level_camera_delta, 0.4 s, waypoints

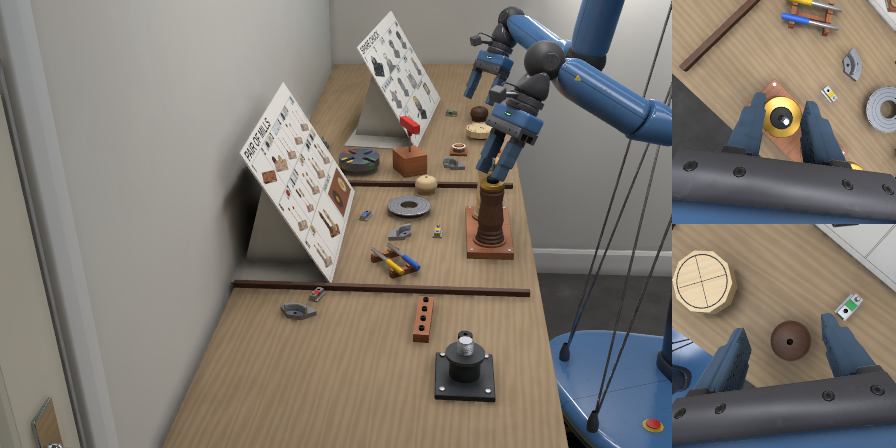R 370 725 2208, -41 86 -29, -59 0 81, 73. L 274 625 1459, -44 87 -24, -48 0 88, 38. Base. Camera 1614, -2 45 89, 100 4 0

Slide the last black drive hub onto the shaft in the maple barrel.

R500500499 L469480473499500500500 B500499500
